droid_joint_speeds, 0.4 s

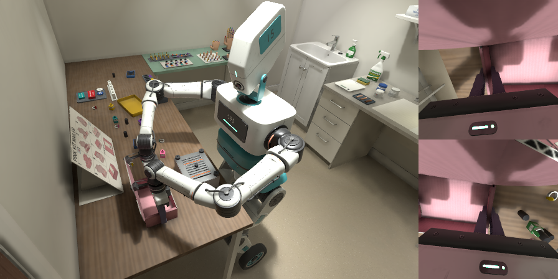R joints 90 32 -106 95 -91 74 -110, 474 -142 26, 0 0 -100, -12 -99 0, 9. L joints 79 12 -90 76 -106 94 -122, 500 68 29, 2 18 -98, -12 -98 -18, 17. Torso joints 308. Base. Camera 675 640 953, -43 -64 -64, -85 52 5

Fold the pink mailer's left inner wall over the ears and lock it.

[0.00, 0.00, 0.00, 0.00, 0.00, 0.00, 0.00, 0.85, 0.00, 0.00, 0.00, 0.00, 0.00, 0.00, 0.00, 0.92, 0.000, 0.000, 0.000, 0.000]
